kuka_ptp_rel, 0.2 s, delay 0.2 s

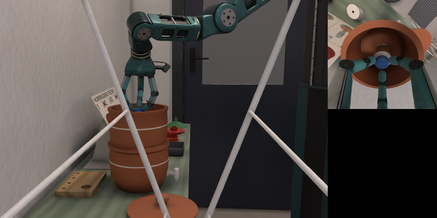R joints -7 51 40 -37 -104 -68, 619 4 257, 7 0 -100, 32 95 3, 35, tips 0 -26 151, 22 13 151, -22 13 151. Torso joints 831. Base. Camera 857 1001 418, -30 -94 -17, -95 31 -1

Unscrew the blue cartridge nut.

PTP_REL {A1 0.14, A2 -0.30, A3 0.62, A4 0.28, A5 -0.38, A6 0.21}
GRIP(41.9)
